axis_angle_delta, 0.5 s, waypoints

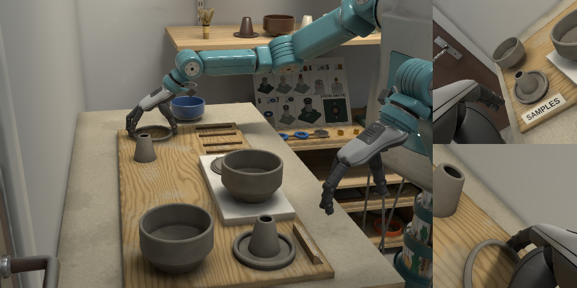R 562 -537 30, 0 -4 -100, 96 -27 1, 96, tips 15 -14 121, 21 110 122, 4 111 122. L 397 152 138, -5 0 -100, -100 0 5, 96, tips 15 12 123, 21 -106 124, 4 -106 125. Camera 917 758 555, -36 -85 -39, -92 39 1

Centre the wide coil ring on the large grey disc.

right position: -1.2 3.2 2.7; rotation: -0.01 -0.03 1.00 7.9; gripper: 9.5; thumb: 0.0 0.9 0.2; index: -0.1 -1.1 0.3; middle: 0.0 -0.3 0.1
left position: 0.0 0.0 0.0
